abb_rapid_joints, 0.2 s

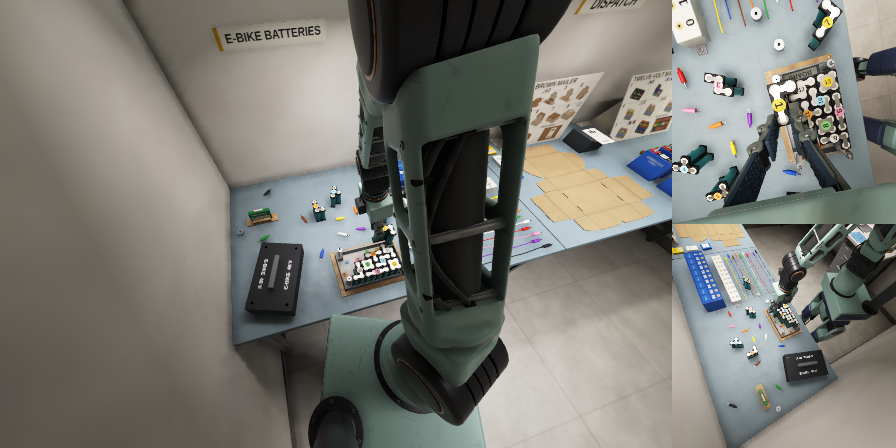R joints -43 24 -29 132 3 27 82, 386 56 156, 6 -16 -98, -93 -36 0, 19. Torso joints 448. Base. Camera -9 142 752, 56 6 -83, 10 -99 0
MoveAbsJ [-43.1,23.7,-29.3,131.5,2.8,26.7,82.4], vmax, fine, tool0;
g_MoveTo 18.8;
Set_torso [447.6];
Set_base [0.0,0.0,0.0];

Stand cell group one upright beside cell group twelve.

MoveAbsJ [-42.3,25.0,-28.5,131.4,3.4,25.4,81.9], vmax, fine, tool0;
g_MoveTo 9.0;
